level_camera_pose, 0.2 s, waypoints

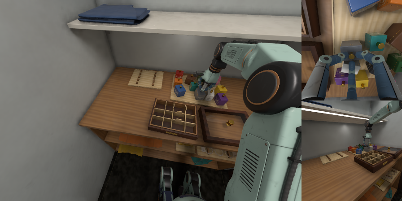R 343 469 473, 0 100 5, 57 -4 82, 22, tips 0 -18 147, 17 10 146, -16 10 147. Base. Camera 560, 0 78 62, 100 0 0
R586617368500600505557496582022t500500500i500500500m500500500 B500500500

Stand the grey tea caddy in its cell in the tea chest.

R586619369500600501557499582013t500506500i496498500m505497500
